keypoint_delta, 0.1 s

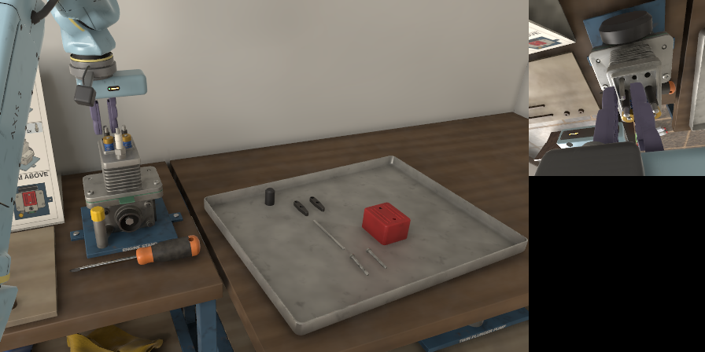R -261 323 752, 0 100 0, 93 0 36, 14. Base. Camera 507, 1 48 88, 100 -3 0

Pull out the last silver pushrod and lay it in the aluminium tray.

R503501501506500502493500497
